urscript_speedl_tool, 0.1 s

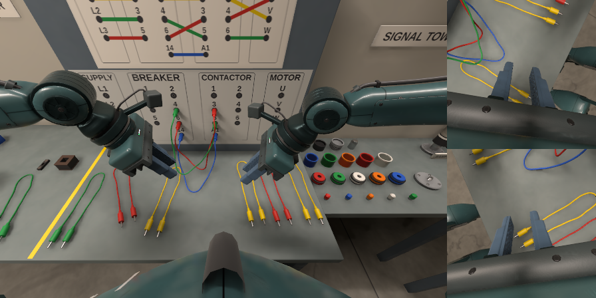R 57 338 267, -51 86 6, 22 7 97, 26. L -119 305 260, 48 87 14, 26 1 -97, 26. Base. Head 0 44. Camera 493, 0 69 72, 100 0 0

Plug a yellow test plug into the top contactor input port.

speedl(in_tool([-0.070, -0.071, 0.023, 0.59, -0.02, -1.32]), a=5) # right
rq_move(194) # right
speedl(in_tool([0.015, 0.093, 0.066, -0.61, 0.02, 1.09]), a=5) # left
rq_move(194) # left
set_base([0.000, 0.000, 0.00])
set_head([0.00, 0.00])
